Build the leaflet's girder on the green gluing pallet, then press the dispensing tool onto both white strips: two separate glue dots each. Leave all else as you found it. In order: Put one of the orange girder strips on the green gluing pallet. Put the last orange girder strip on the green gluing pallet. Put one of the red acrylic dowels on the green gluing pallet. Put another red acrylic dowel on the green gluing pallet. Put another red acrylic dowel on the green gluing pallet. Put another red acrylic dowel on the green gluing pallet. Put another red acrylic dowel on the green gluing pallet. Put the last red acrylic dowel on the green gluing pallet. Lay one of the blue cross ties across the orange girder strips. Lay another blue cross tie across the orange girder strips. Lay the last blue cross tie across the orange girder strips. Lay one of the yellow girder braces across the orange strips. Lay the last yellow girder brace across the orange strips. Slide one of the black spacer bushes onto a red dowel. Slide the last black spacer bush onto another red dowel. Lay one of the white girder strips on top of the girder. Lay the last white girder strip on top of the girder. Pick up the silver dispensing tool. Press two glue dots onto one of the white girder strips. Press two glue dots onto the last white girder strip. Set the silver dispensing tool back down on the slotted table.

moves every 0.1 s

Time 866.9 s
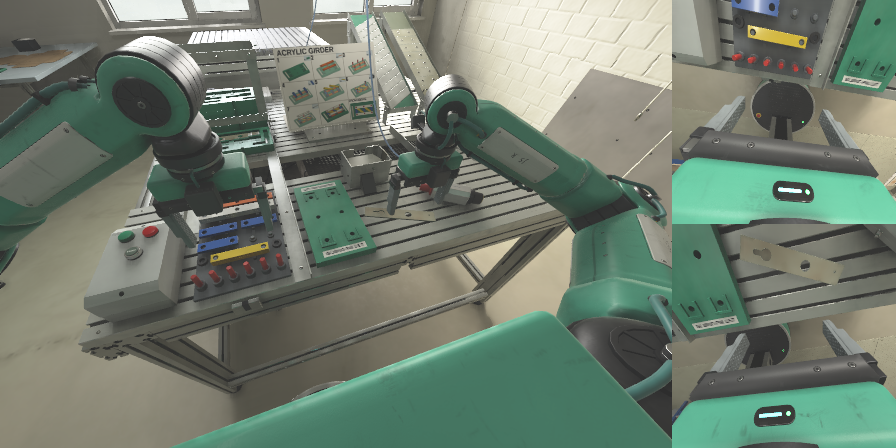C547 R544590346501600499595499532110e624574325 L457574311499600500595500532110e375558289

R499499499 L499499499500500500485
R503495500 L499498502500502500500
R508490501e507489496 L500496507500505500484e500493500
R517482504e513481491 L500497516500510500500e500485498
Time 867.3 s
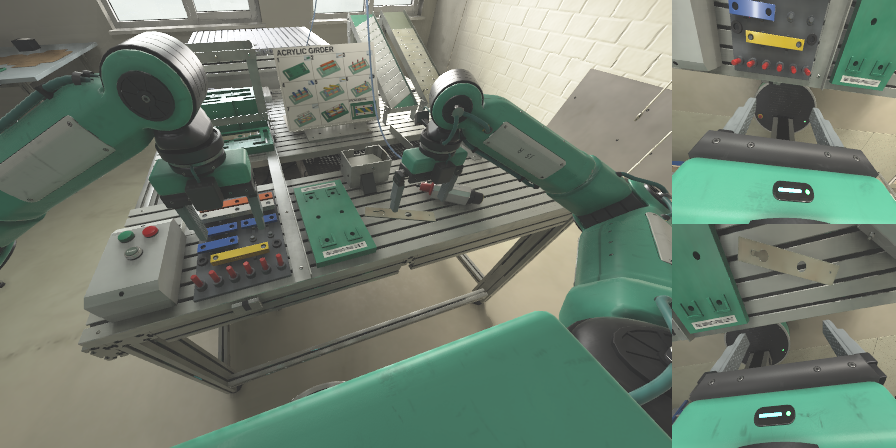C547 R546588347501600499595500532110e626572324 L457573313499600500596501527080e376557289

R526476507e518477486 L500499525500515500484e498480498
R534475510e523474480 L500502531500518499500e498478498
R541479512e526472473 L500504534501519499485e501478499
R545486513e525479470 L499506535501519499500e505478501
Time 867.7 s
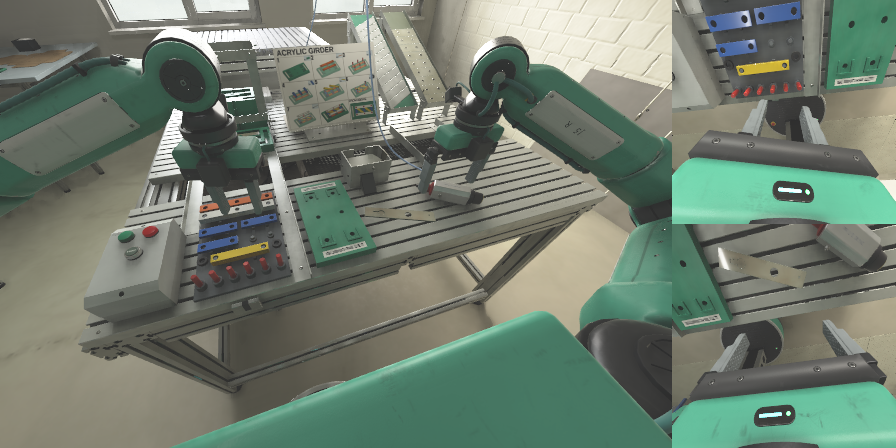C547 R562578352500600499595500532110e636561316 L456575328500600500600500500049e376547289

R547493514e522489471 L499507535501519500485e507477502
R546497514501500499500 L499508535501519500500e508486504
R544499513 L500509534501520499485e512499509
R536499510 L500510534501520499500e513508511
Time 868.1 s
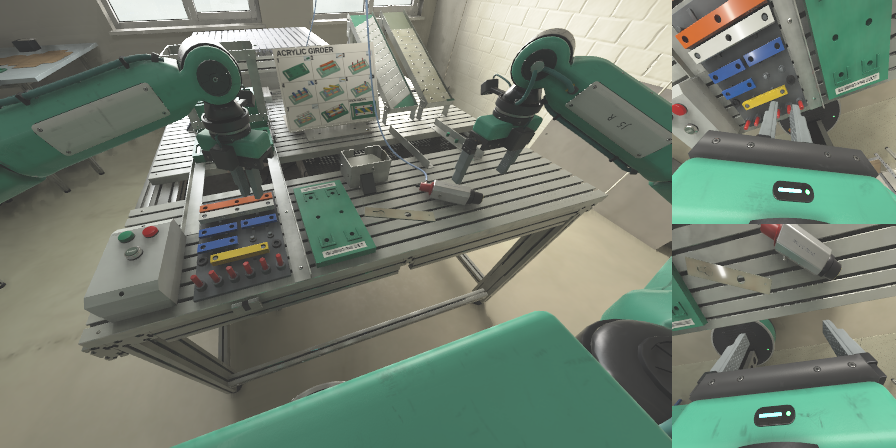C547 R579578358500600499595500532110e644558303 L456578341500600500597500475019e379542291

R525499507 L499511534501520500488e515508512
R514499503 L499512533501519500500
L499513533501519500495
R500499499 L500514533501520499500
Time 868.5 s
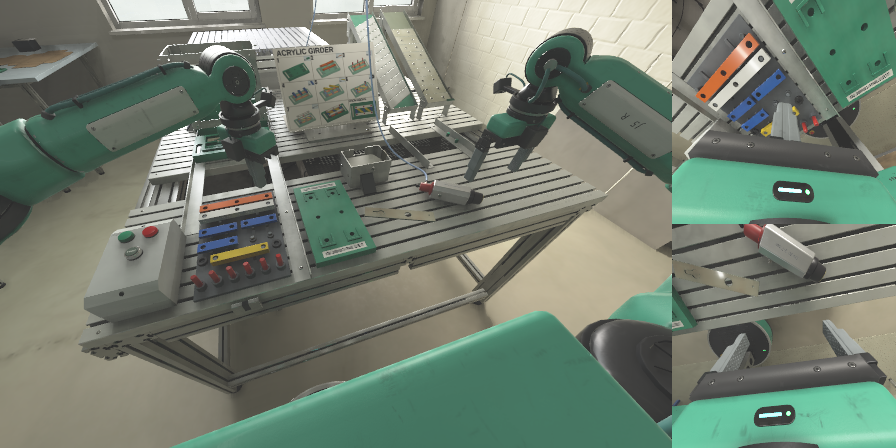C547 R586578360501600499595500532110e646557299 L455584358500600500583500445000e385545296

L500514532501520499500
L500516531501519500500
L500517531501519500500
L500520529501520500500e521506511
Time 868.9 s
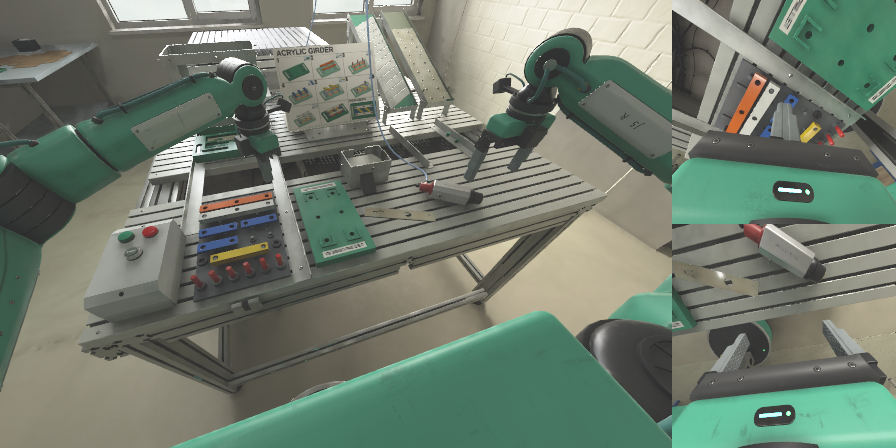C547 R586578360501600500595499532110e646557299 L455592372500600499564499423000e393549301

L500522528501520500500
L500524524501519500500
L500526519501518500500
L499524513501515500500
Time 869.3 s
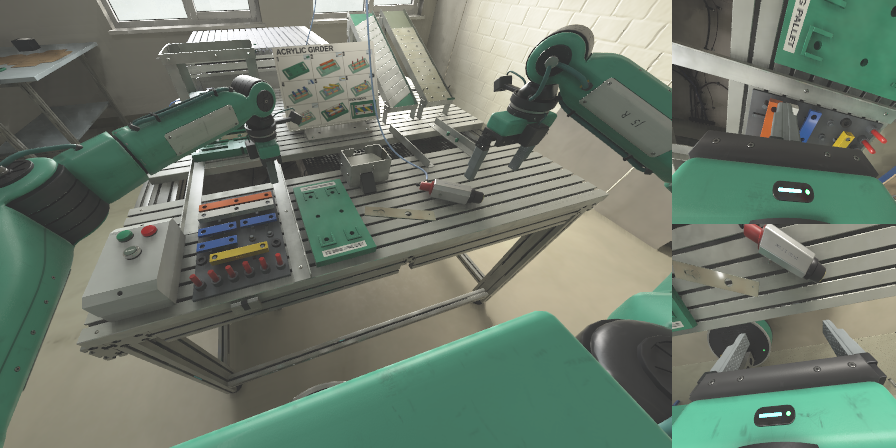C547 R586577360501600500595499532110e646557300 L454602381500600499540500408000e400552305

L500519506501511499500
L500511501501507500500
hold
L500500499
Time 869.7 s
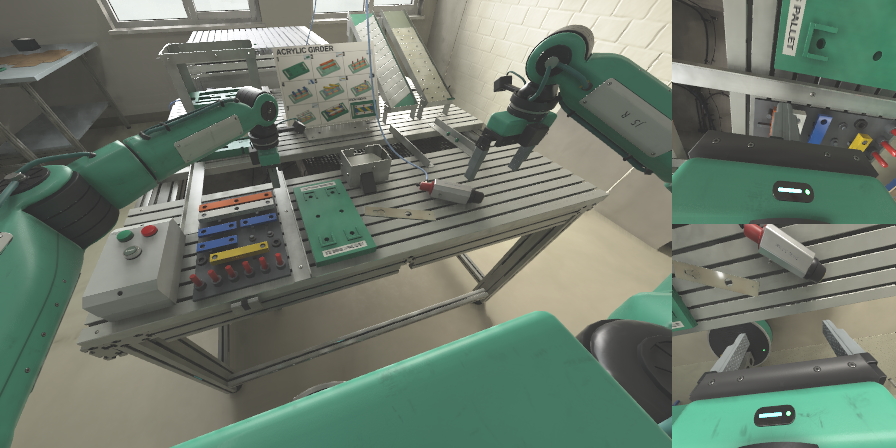C547 R586577360501600500595499532110e646557300 L454606383500600500532500405000e402556305

hold
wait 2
R499498498
R498497498 L499498497
hold
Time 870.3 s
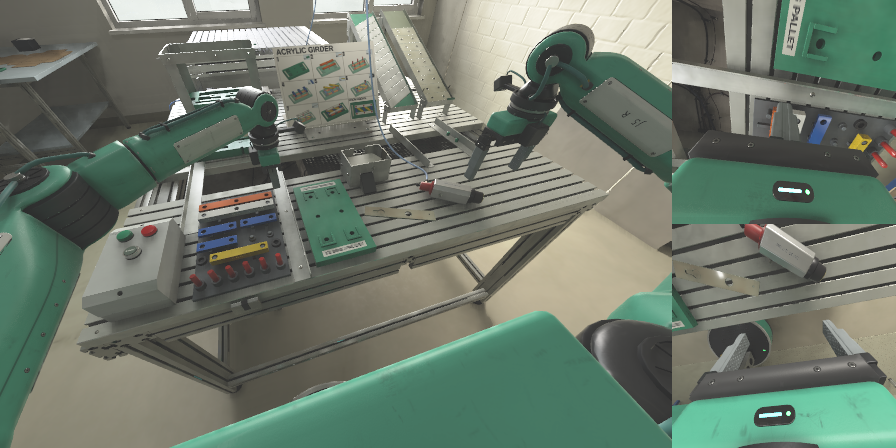C547 R586577360501600500595499532110e646557300 L454606382500600500532500405000e401556305

L499498498
R500499498
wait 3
L499499499
hold
hold
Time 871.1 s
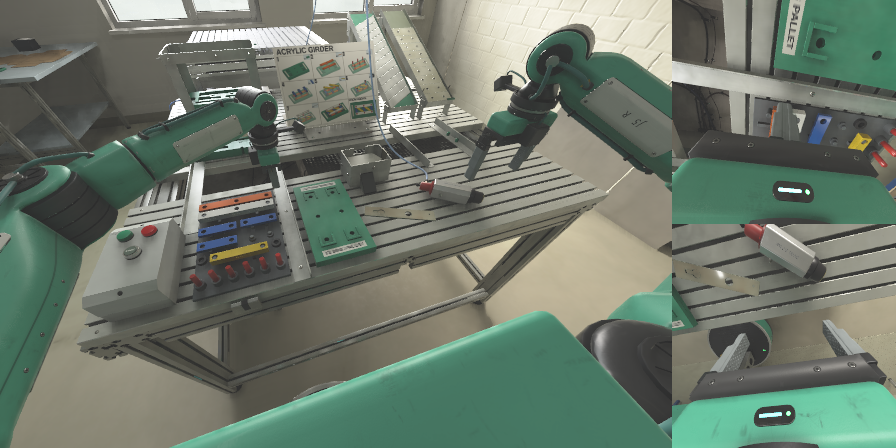C547 R586577360501600500595499532110e646557300 L454606382500600500532500405000e401556305

L499507499500500499500
L498515499
L497520499
L498518499
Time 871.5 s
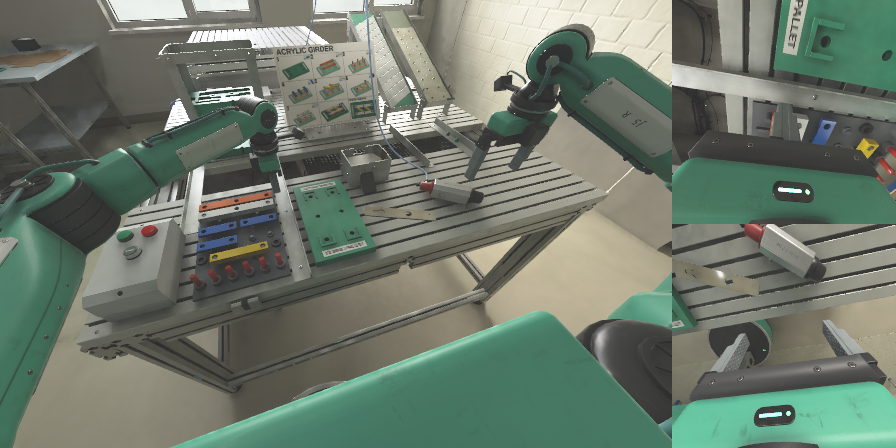C547 R586577360501600500595499532110e646557300 L454611382500600500532500405000e401559305

L496514497
L492508496e495501498
L489503496e494499498
Re499498501 L488500496
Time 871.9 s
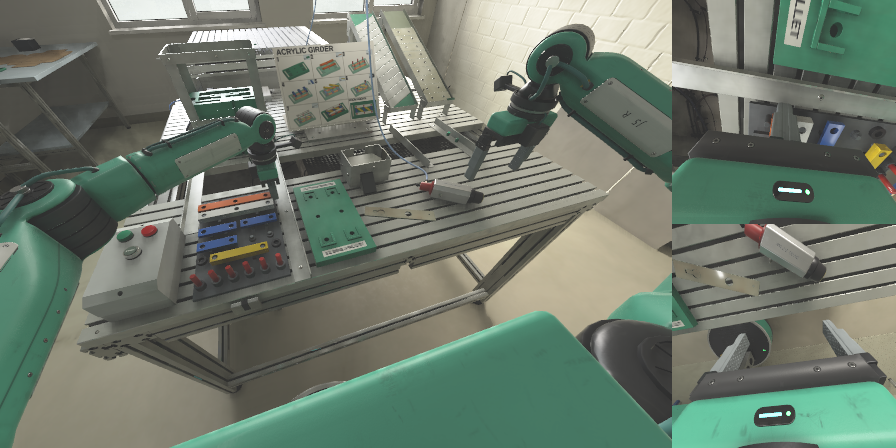C547 R586577360501600500595499532110e646557300 L451616382500600500532500405000e398560304

L488499495
L489498495
L489499495
L490499497
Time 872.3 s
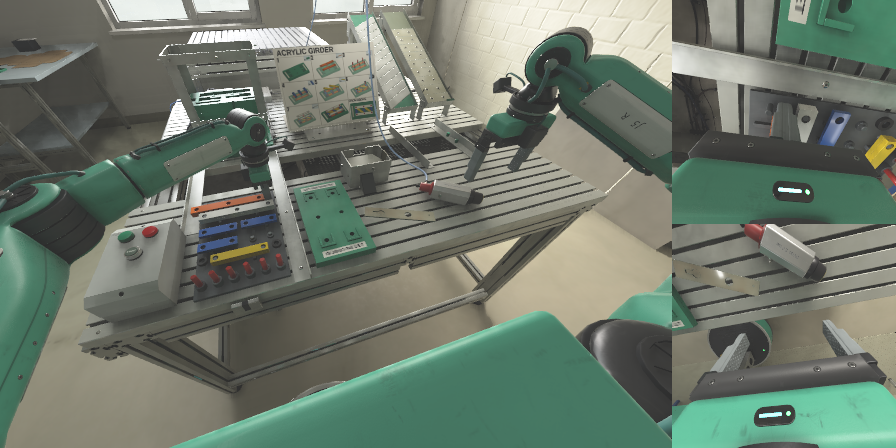C547 R586577360501600500595499532110e646557299 L446617380500600500532500405000e394561302

L495497498
L501494499
L502488499
L500483499
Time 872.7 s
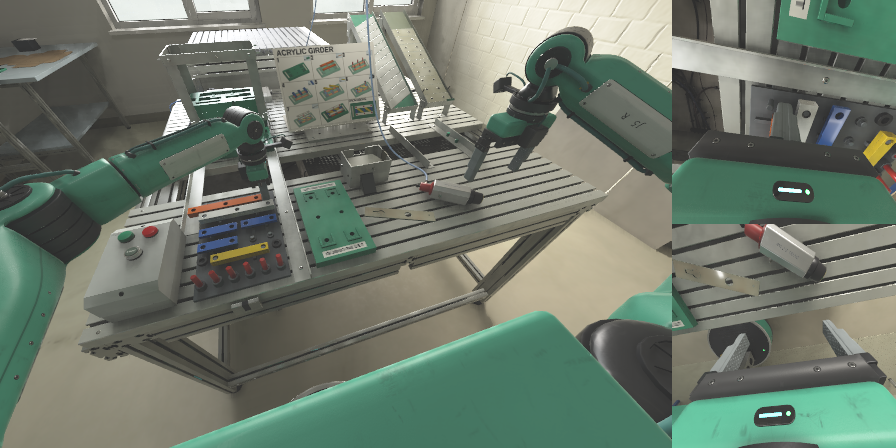C547 R586577360501600499595499532110e646557299 L446614380500600500532500405000e394560301

L493480497
L485480494500500500540
L471483490500500500540
L459486487500500500540
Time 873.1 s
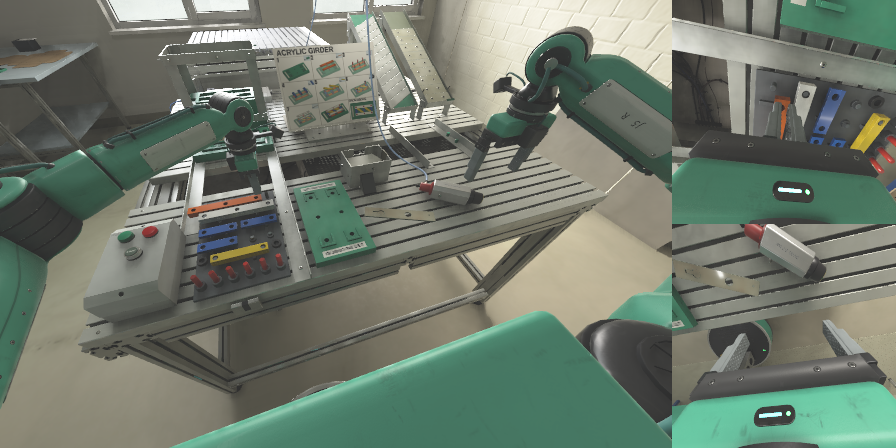C547 R586577360501600500595499532110e646557299 L442607378500600500532500405009e388556299

L452491485500500500522
L450494483e467497476
L449497483e468498475
L449498484500500500500e472500477
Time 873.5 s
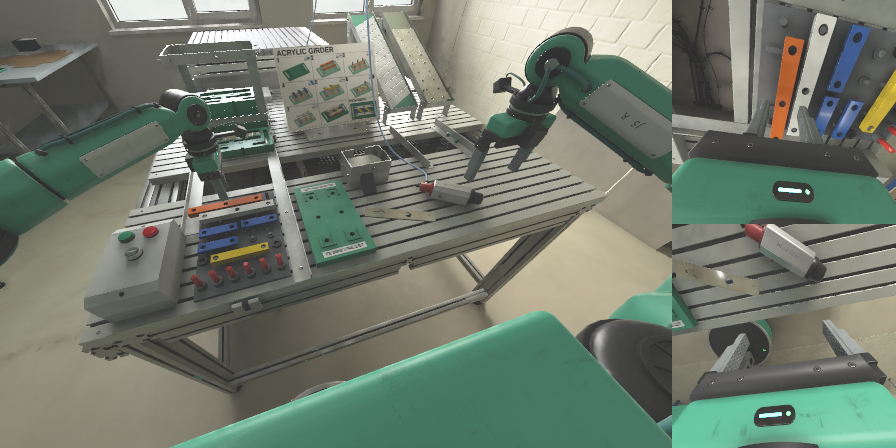C547 R586578360501600500595499532110e647557299 L419604371500600500532500405041e374556288

L451502484e474502476
L455504485
L466506489
L478507493
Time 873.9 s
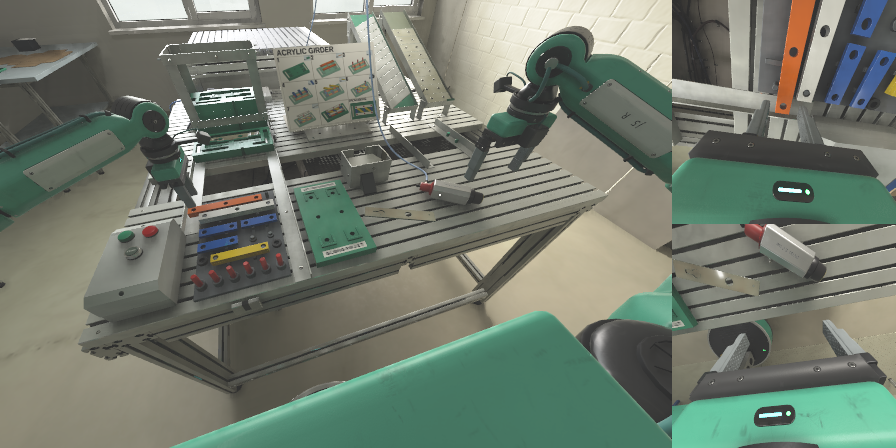C547 R586577360501600500595499532110e647557299 L402605365500600500532500405041e364556279

L490505496
hold
L500499499
hold
hold
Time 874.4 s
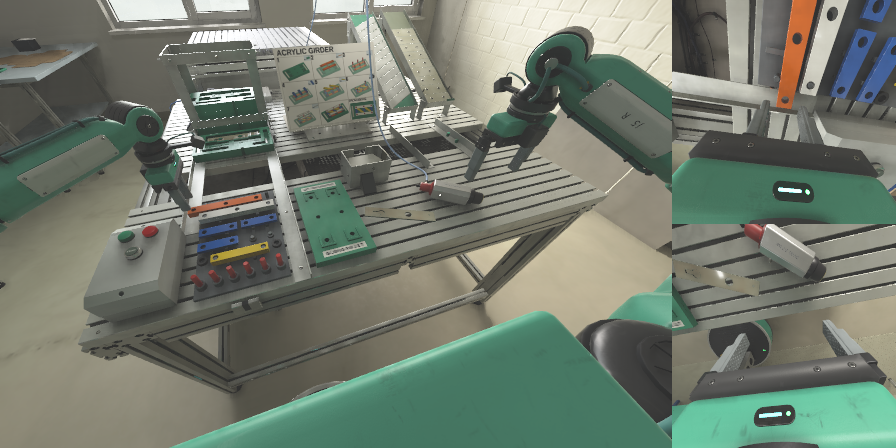C547 R586577360501600500595499532110e647557299 L398607364500600500532499405041e363557277

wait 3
L500504498
L500510498501500500500
L499516498
L499518498
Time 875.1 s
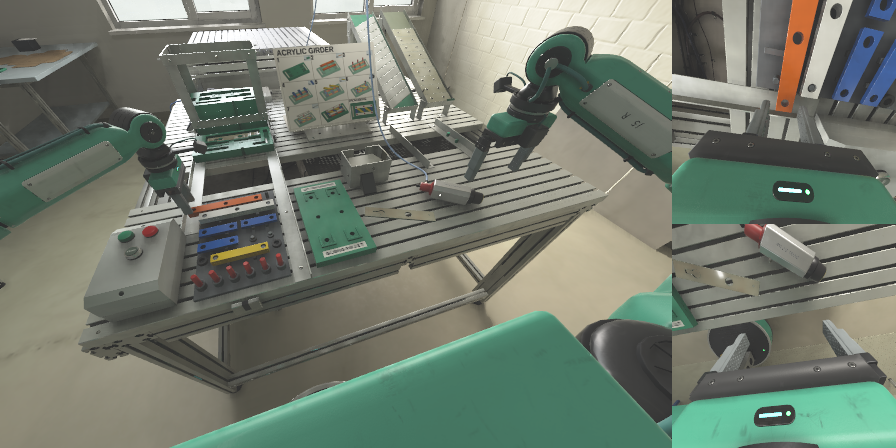C547 R586577360501600500595499532110e647557299 L398611364500600500532500405041e363559277

L499515498
L499511499
L499506499
hold
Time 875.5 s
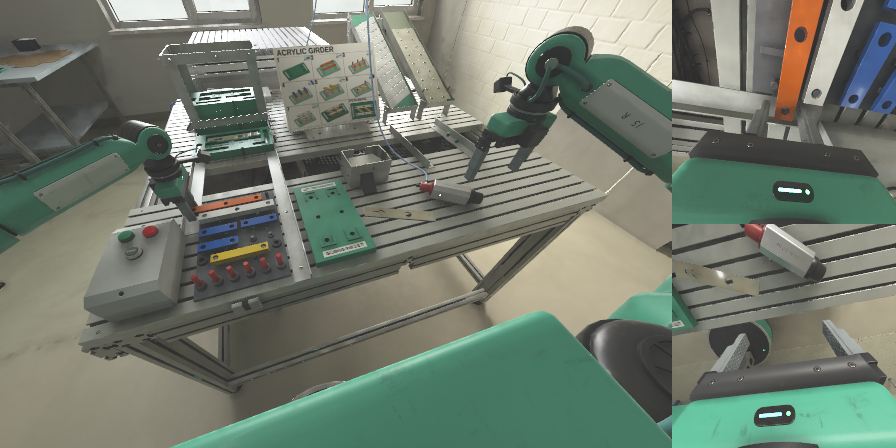C547 R586577360501600500595499532110e647557299 L398616364500600500532500405041e363562276

hold
L500499498500500500460
hold
hold
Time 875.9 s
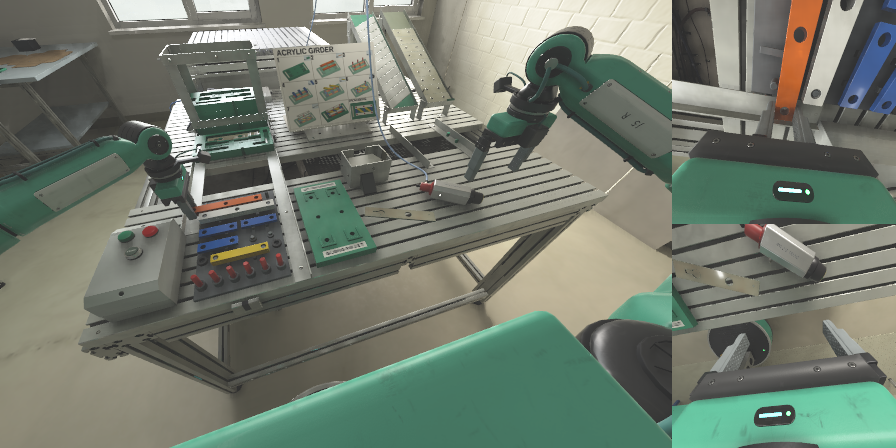C547 R586577360501600500595499532110e647557299 L398616364500600500532500405025e363562276

hold
L499499499500499500500
L499499499500497500500
L500499498500495500500
L500499497500493500500
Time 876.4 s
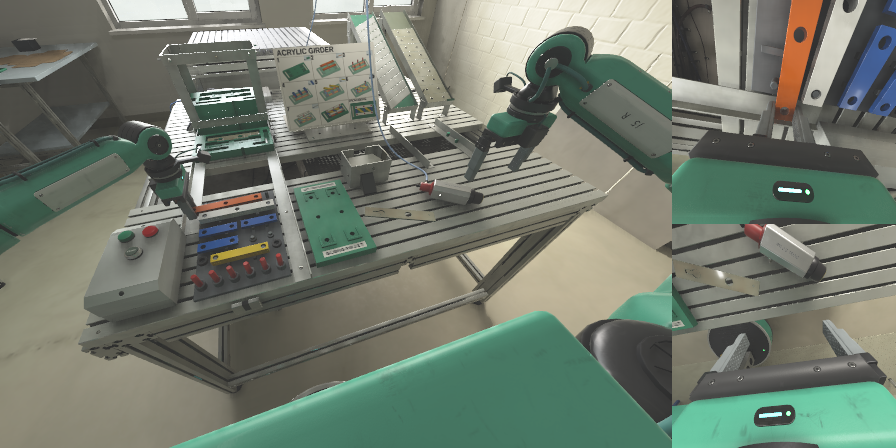C547 R586577360501600500595499532110e647557299 L398616364500600500536500407025e363562276

L499499496500492500500e499497499
L499499495500491500500
L500499495500490500500
L501499496500491500500
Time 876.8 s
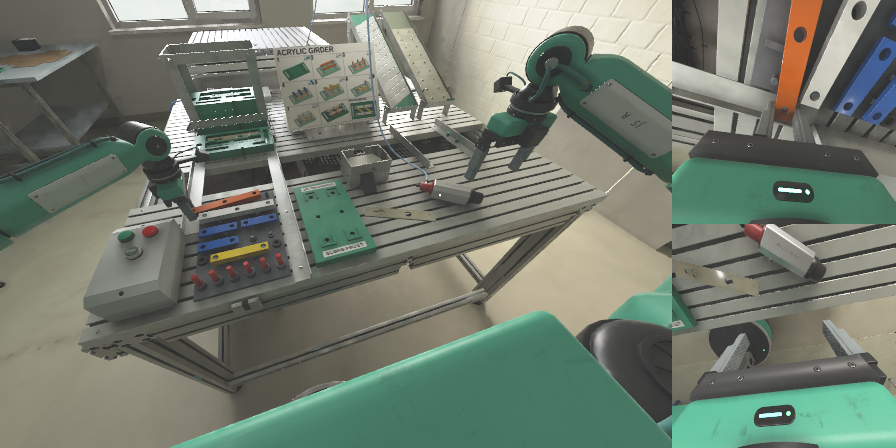C547 R586577360501600500595499532110e647557299 L398616362500600500548500412025e362561275

L500499496500493500500
L500499497500494500500
hold
hold
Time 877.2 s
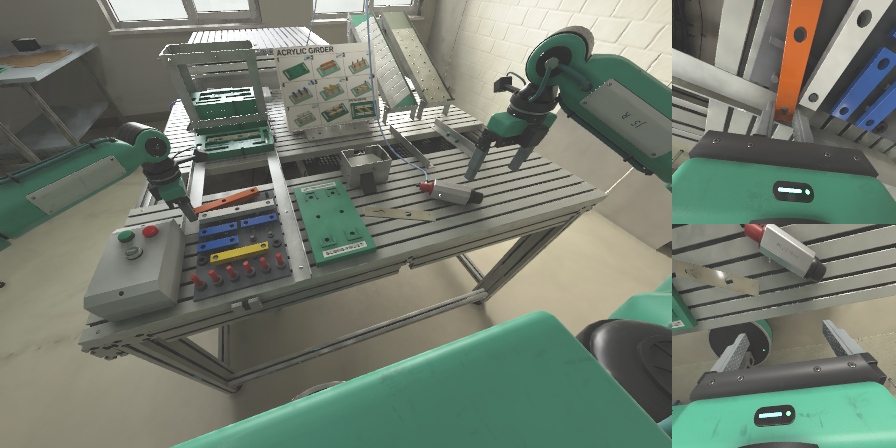C547 R586577360501600500595499532110e647557300 L398616361500600500555500417025e361561275

hold
L500499499500500500512
hold
hold
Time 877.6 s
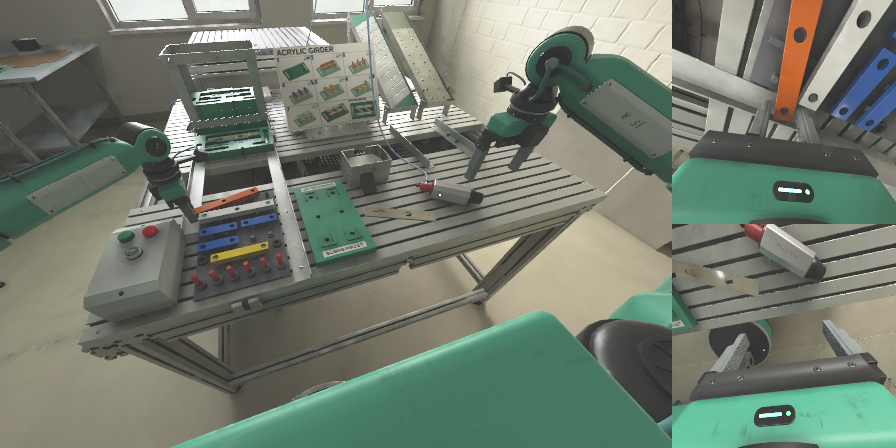C547 R586577360501600500595499532110e647557299 L398616361500600500555500417037e361561275

hold
L499496498
L499489498
L502481500
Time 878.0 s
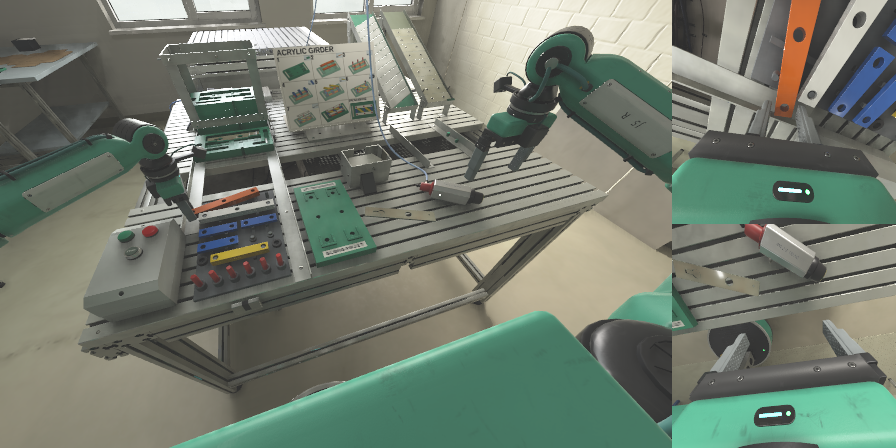C547 R586577360501600500595499532110e647557299 L398613361500600500555500417037e361561275

L508477504
L517479510
L528484517
L536491522e528494529
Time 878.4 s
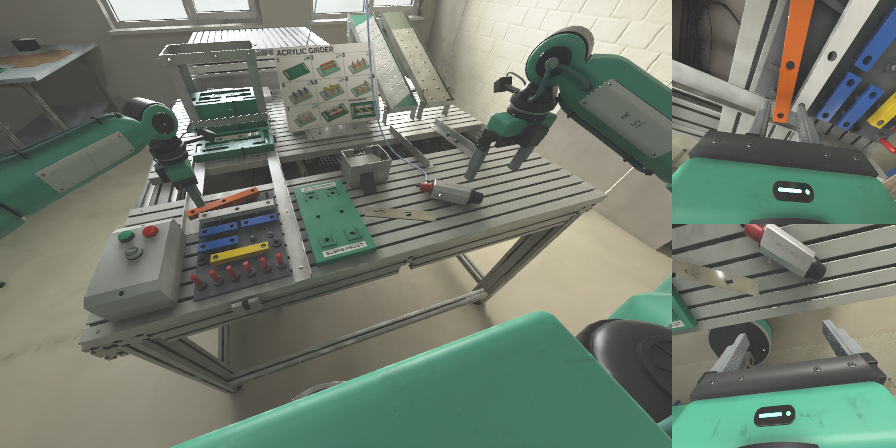C547 R586577360501600500595499532110e647557300 L407606367500600500555500417037e366557281

L537498523e530496528
L529503518
L518508511
L509508505
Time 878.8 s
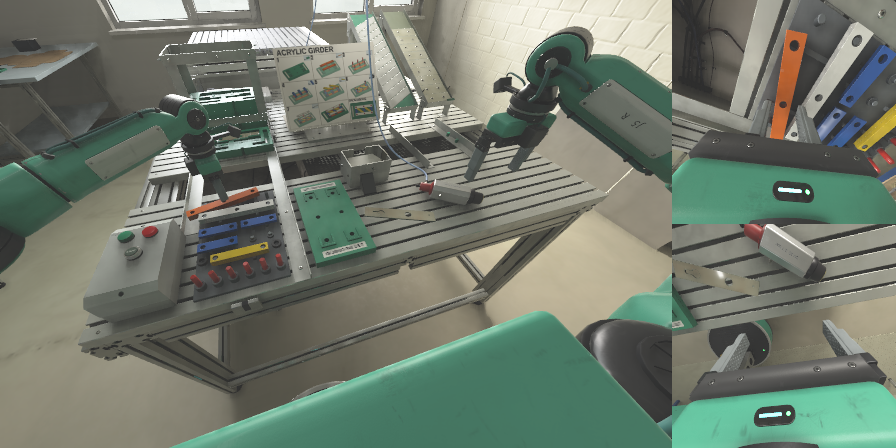C547 R586577360501600499595499532110e646557299 L418608375500600500555500417037e376557290

hold
hold
L500499499
hold
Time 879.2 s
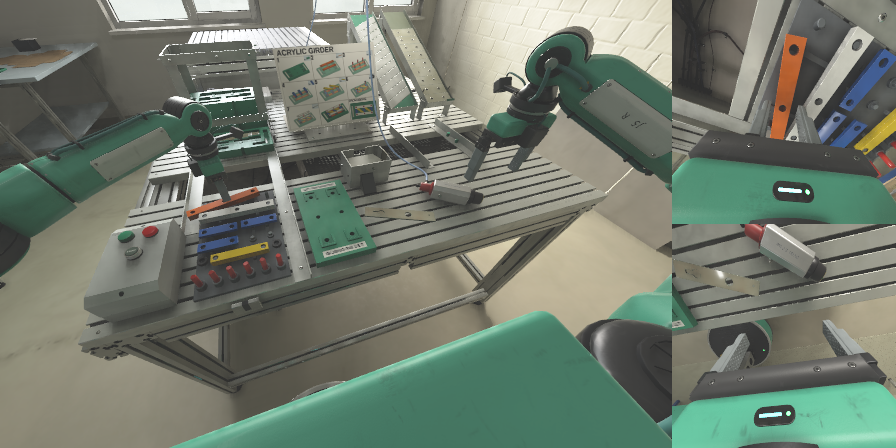C547 R586577360501600500595499532110e647557299 L419609375500600500555500417037e377558291

hold
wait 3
L499504499
L498510499
L498513499
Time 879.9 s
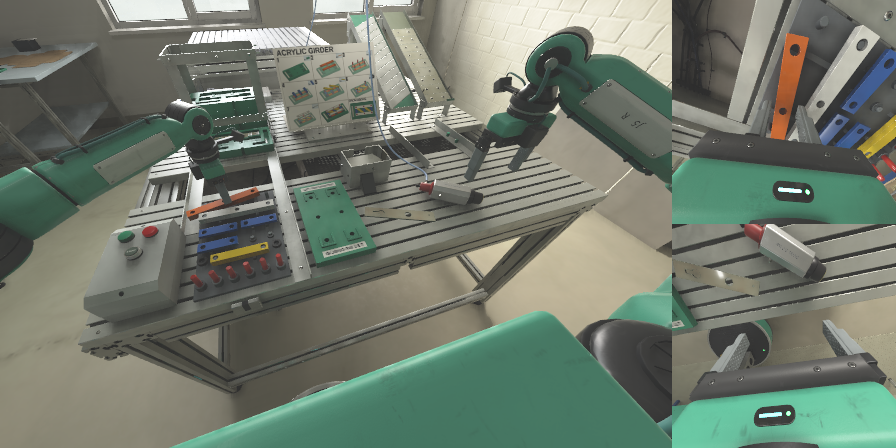C547 R586577360501600500595499532110e647557299 L418612375500600500555500417037e377559291

L499511499500500501500
L500505499
hold
hold
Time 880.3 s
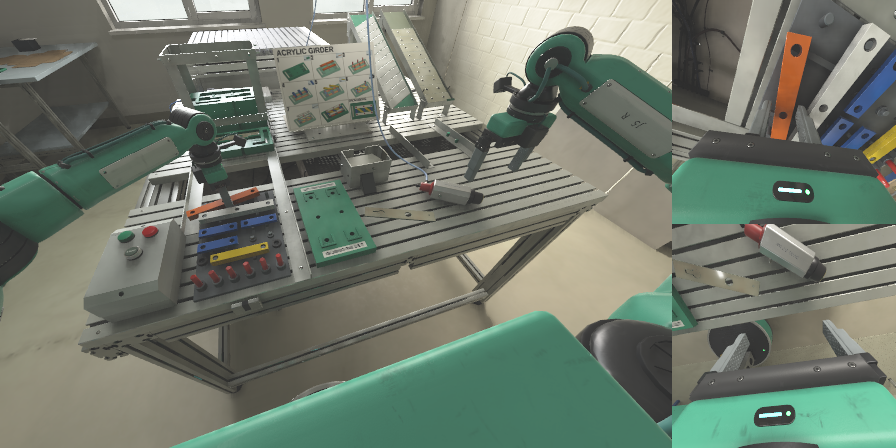C547 R586577360501600500595499532110e647557299 L419614375499600500555501417037e377560291

L499499499500500500463
hold
hold
hold
L500495499
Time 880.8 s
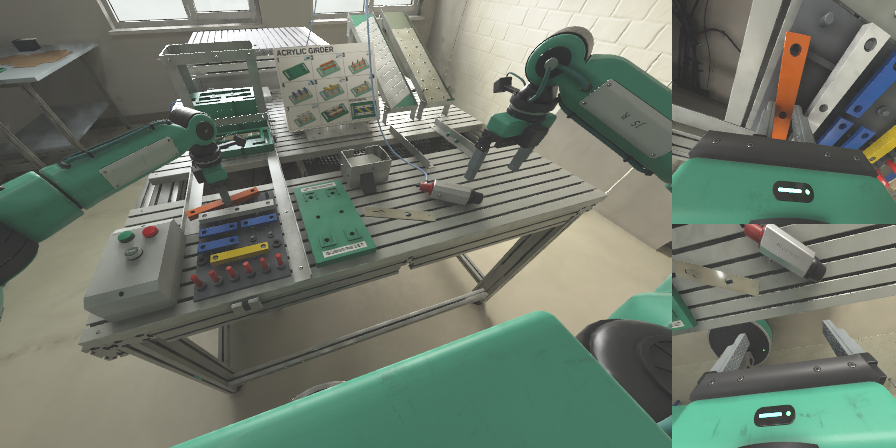C547 R586577360501600500595499532110e647557299 L418614375499600500555501417025e377560291

L500488499
L503484498500498499500
L510484497500494499500
L520487496500490498500
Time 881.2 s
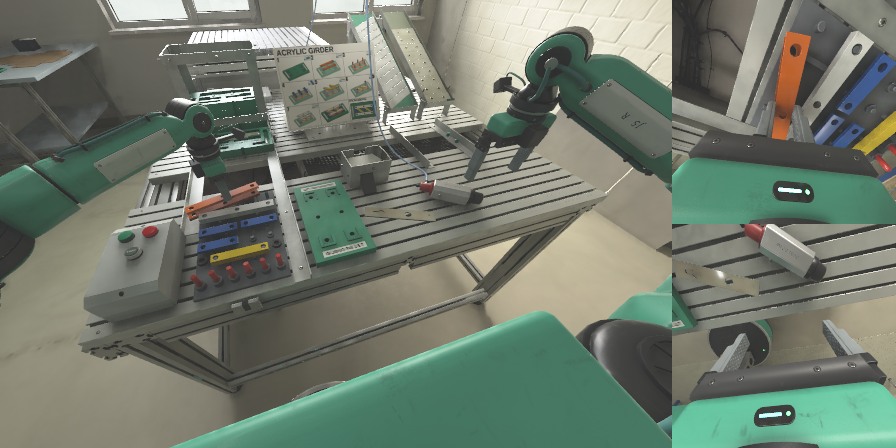C547 R586577360501600500595499532110e647557299 L421609375500600500559500419025e378558291

L530491496499486498500e511497507
L536494496499484497500e514496510
L540494495499483497500e516498511
L540495495499482497500
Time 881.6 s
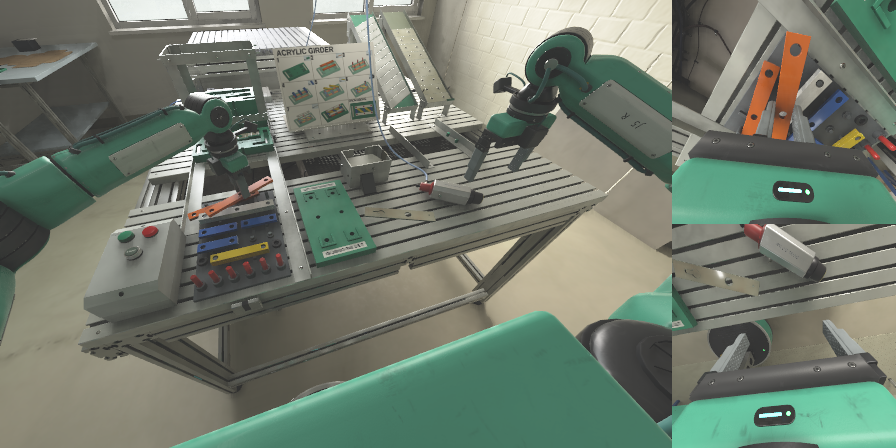C547 R586577360501600499595499532110e646557299 L435606374503600500575497434025e383557295

L540496495499482496500
L540497495499482496500
L539497495499482497500
L540498495500483497500
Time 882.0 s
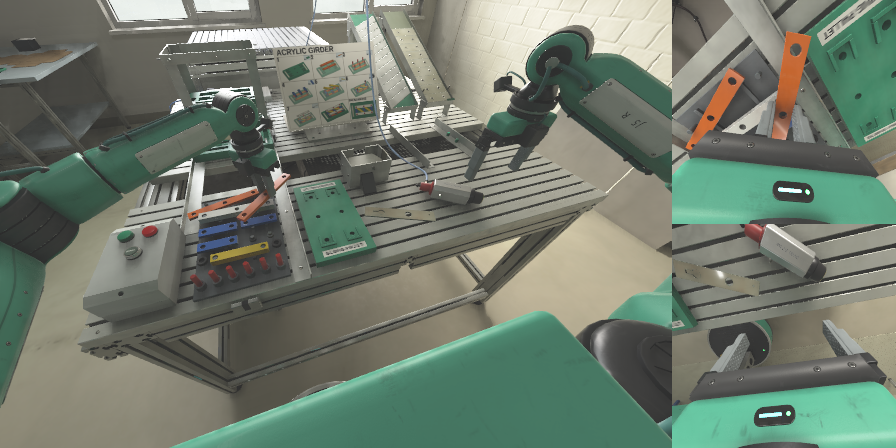C547 R586577360501600500595499532110e646557299 L453604373508600500590493457025e390558299

L540499495500483497500
L539499495499482497500e519501509
Re499499502 L540499495499482496500e521500510
L540499496499482496500
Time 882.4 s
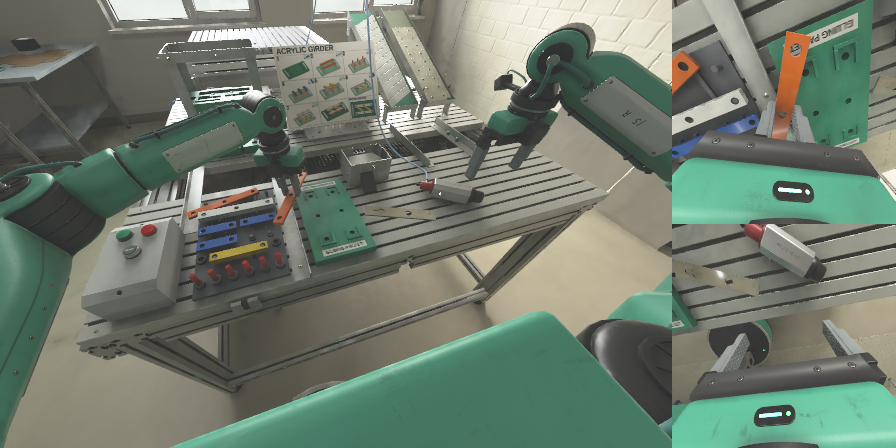C547 R586576360501600500595499532110e646556300 L468603371512599502597489479025e398558304

L539500496499482497500
L539502495500482497500
L540501496500482497500
L538502496499483497500
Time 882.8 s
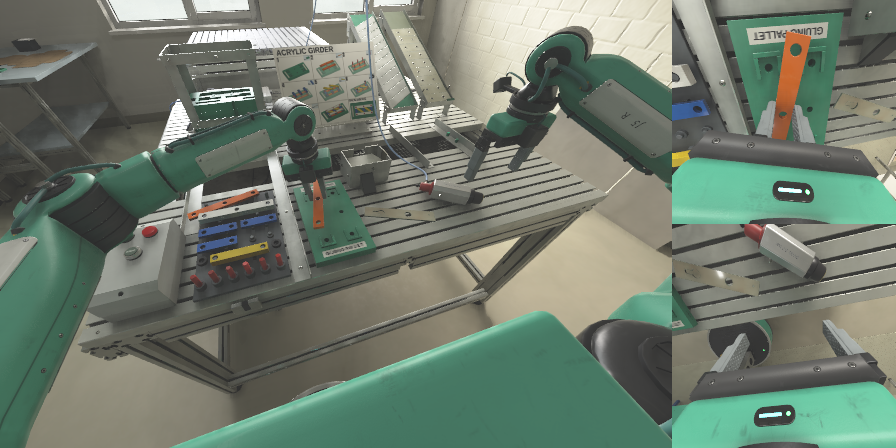C547 R586577360501600499595499532110e646557299 L488605370516599506598484510025e407560307

L535504496499484497500
L528506497500487497500e519503505
L517507497500491498500
L507506498
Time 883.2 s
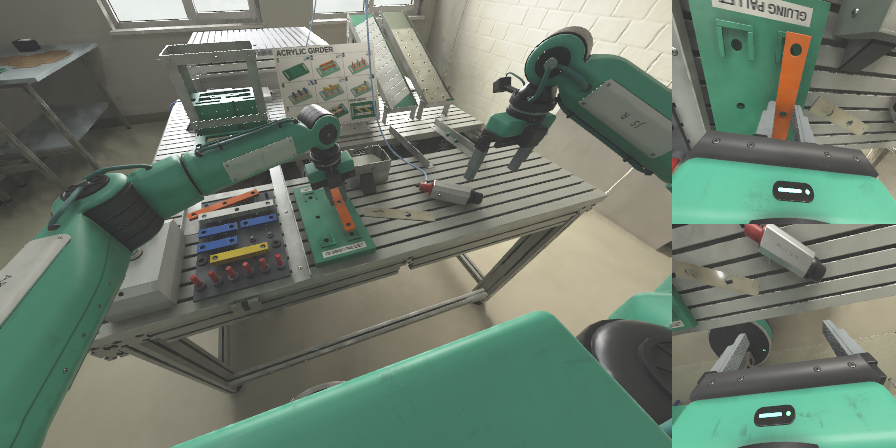C547 R586578360501600500595499532110e646557299 L500608370518598508594480528025e415562309

hold
hold
hold
L500499499500499500500
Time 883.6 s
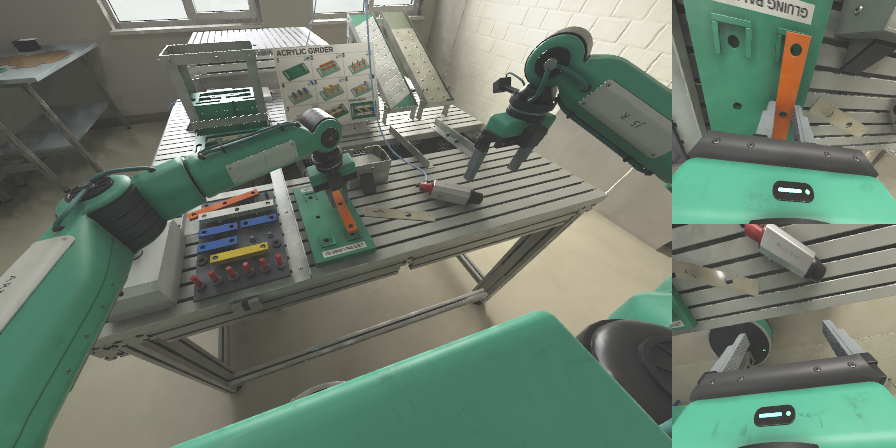C547 R586577360501600500595499532110e646557299 L501609370518598509594480529025e415562309

hold
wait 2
L500500498
L500502498501501500500
L501503498501501501500
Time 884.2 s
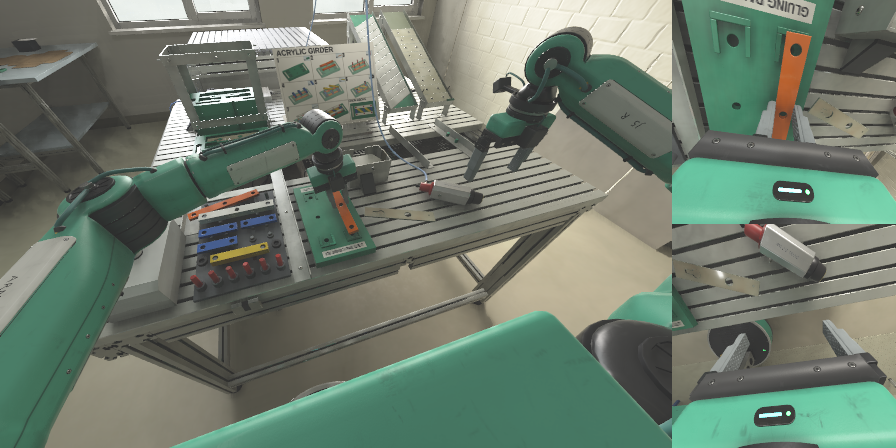C547 R586577360501600500595499532110e646557299 L501610369518598509594480529025e415563309

L501504498
L501504498
L500504499
L499502498
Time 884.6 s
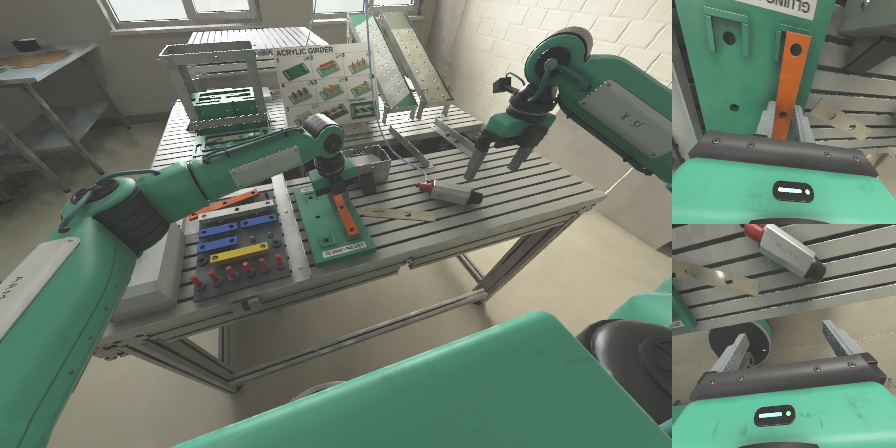C547 R586578360501600500595499532110e646557299 L501612369517598509594481529025e416564310

L499500496
L499500496499501500500
L499501498498501499500
L499501498498500499500
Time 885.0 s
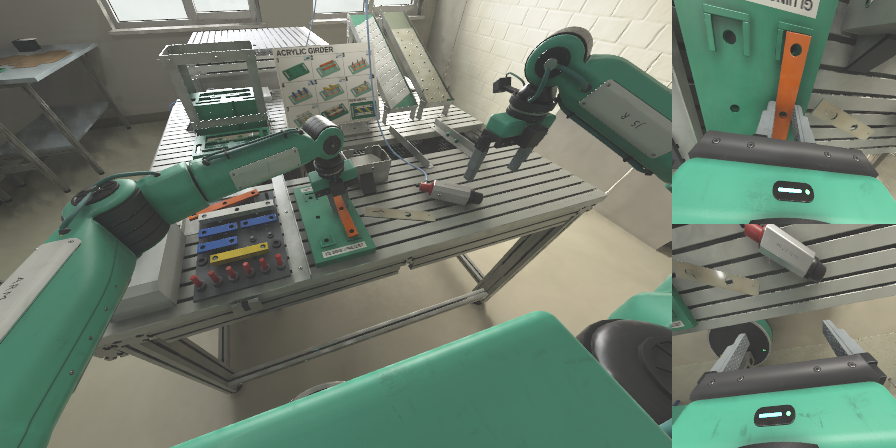C547 R586578360501600499595499532110e646557299 L501613369518598508594481529025e415564309

L497500498499498500500
L497500498498498505500
L499501498497500510500
L500502499496500513500
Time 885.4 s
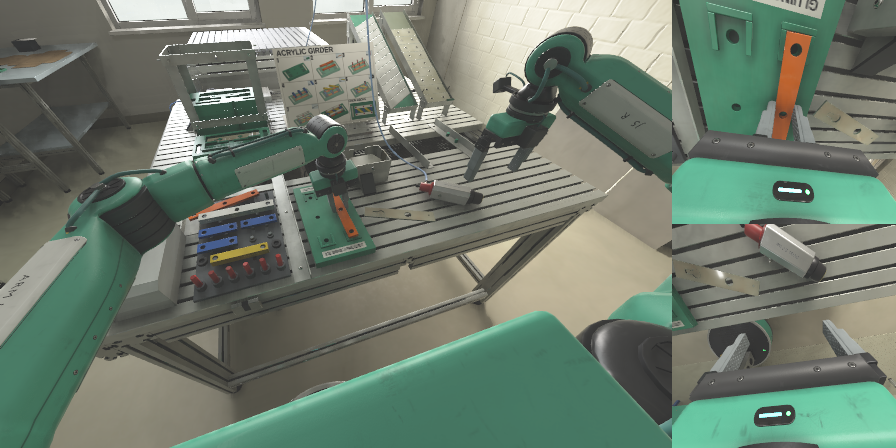C547 R586577360501600500595499532110e646557299 L501614369511599505594488531025e419563310

L500503499496500512500
L500501499497500508500
hold
L499500499
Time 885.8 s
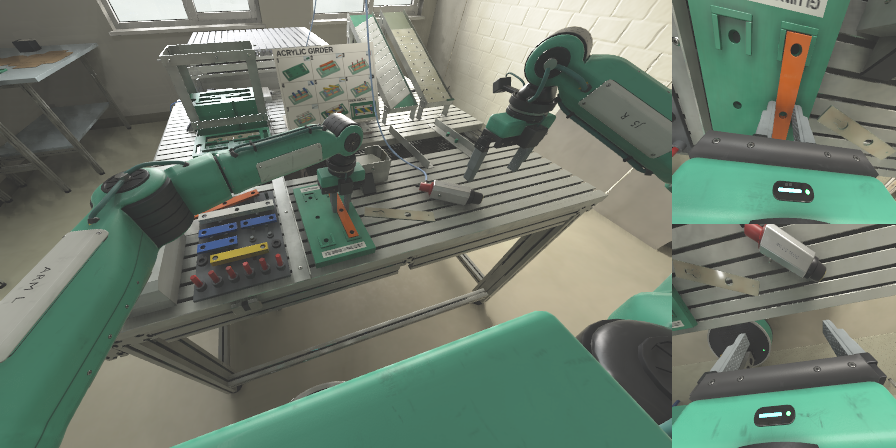C547 R586578360501600500595499532110e646557299 L501614369499600501595501532025e426560312

hold
L499500499500500500512
hold
L499499499
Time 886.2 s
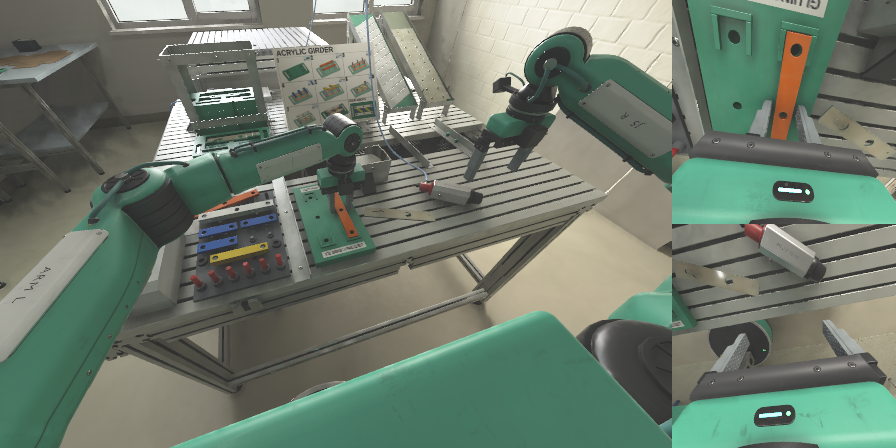C547 R586578360501600499595499532110e646557299 L501615369499600501595501532037e427561312

L498493499500501500500
L497487499500502500500
L487486500500506499500
L475488501500512499500e481492498
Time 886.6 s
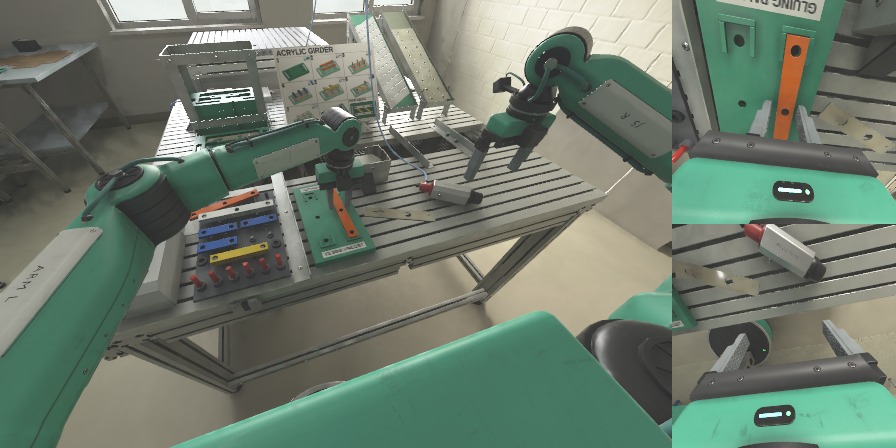C547 R586578360501600500595499532110e646557299 L498611369499600500596501527037e424559312

L465491502500516500500
L460492502501518500500
L458494502501518500500
L457496502500519500500
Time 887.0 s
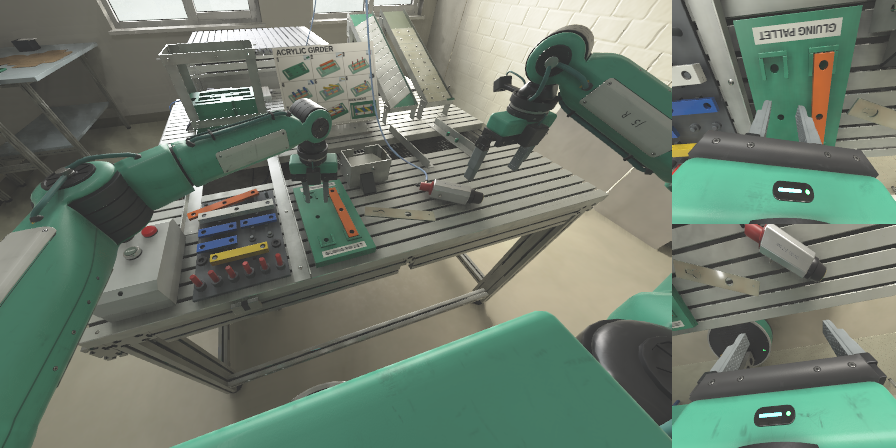C547 R586577360501600500595499532110e646557300 L482607370499600501600501502037e411556309

L458497503500519500500
L458497503500519500500e473498491
L458497503500518500500e475496490
L458497502500518500500e476498490
